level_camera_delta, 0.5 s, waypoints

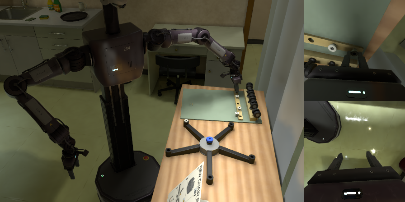R -455 1125 976, 0 100 0, -6 0 -100, 75. L 563 1079 1646, 22 97 1, -3 0 100, 23. Base. Camera 1127, -2 58 82, 100 4 0

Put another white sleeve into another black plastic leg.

R500500500 L495481494500503500477
